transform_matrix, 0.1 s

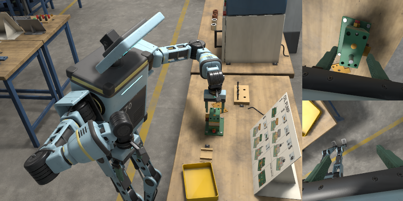R 340 -360 320, -1 0 -100, 0 -100 0, 110. L 400 305 121, -1 0 -100, -94 -34 1, 71. Base. Camera 910 -943 1196, -48 65 -59, 85 52 -11
right matrix: 1.000 -0.001 -0.006 0.340 -0.001 -1.000 0.001 -0.360 -0.006 -0.001 -1.000 0.320; gripper: 0.110
left matrix: 0.338 -0.941 -0.006 0.400 -0.941 -0.338 -0.003 0.305 0.001 0.007 -1.000 0.121; gripper: 0.071
base: 0.000 0.000 0.000

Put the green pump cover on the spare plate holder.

right matrix: 1.000 -0.001 -0.005 0.340 -0.001 -1.000 0.001 -0.360 -0.005 -0.001 -1.000 0.321
left matrix: 0.337 -0.941 -0.006 0.400 -0.941 -0.337 -0.006 0.306 0.003 0.007 -1.000 0.117
